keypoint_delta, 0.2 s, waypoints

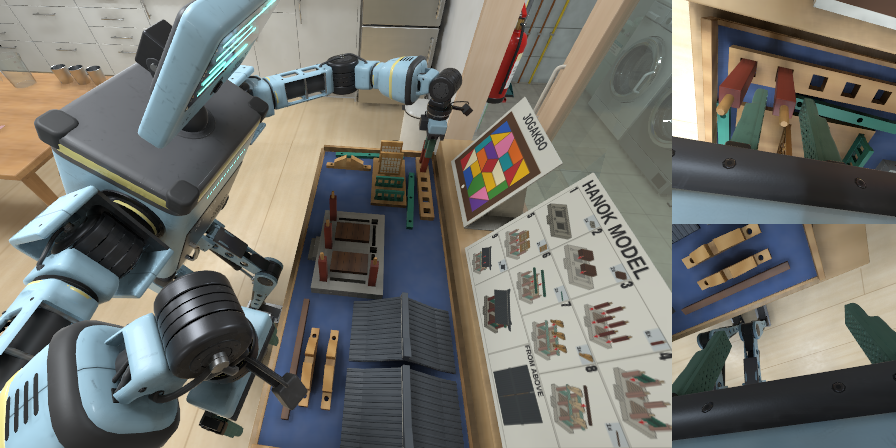R -122 476 112, 0 100 0, -28 0 -96, 110. L 290 596 813, 0 100 0, -12 0 -99, 32. Base. Camera 1506, -1 76 65, 100 1 0

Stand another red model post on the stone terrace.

L500516500500500500500500500 B500500500
